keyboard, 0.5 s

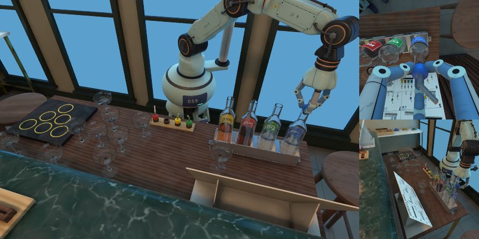R 435 448 593, 1 100 -1, 60 -1 -80, 21, tips 0 -16 146, 16 10 146, -17 11 146. Base. Camera 714, -1 64 76, 100 1 0

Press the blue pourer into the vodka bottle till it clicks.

> a1 f3 x4 thumb 0 0 1 index -1 1 -1
